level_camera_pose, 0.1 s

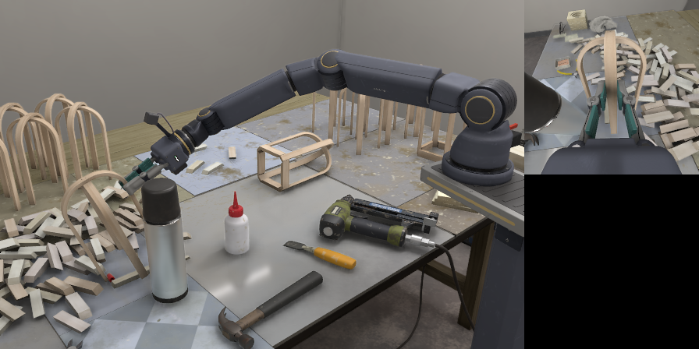R -292 521 1036, -74 44 -51, -55 2 83, 16. Camera 736, -1 44 90, 100 1 0
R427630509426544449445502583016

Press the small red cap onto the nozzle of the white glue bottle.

R426630510427544448442501582000
